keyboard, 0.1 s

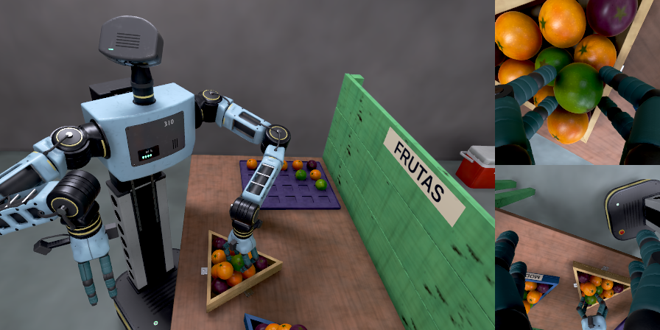R -277 605 411, 0 100 0, -44 0 90, 112, tips 19 -66 131, 19 66 131, -19 66 131, -19 -66 131. L 42 835 630, 0 100 0, 75 0 -67, 40, tips 18 28 130, 19 -28 131, -19 -30 131, -19 30 131. Base. Camera 928, 5 58 81, 100 -8 0

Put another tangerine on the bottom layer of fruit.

L> r10 w1
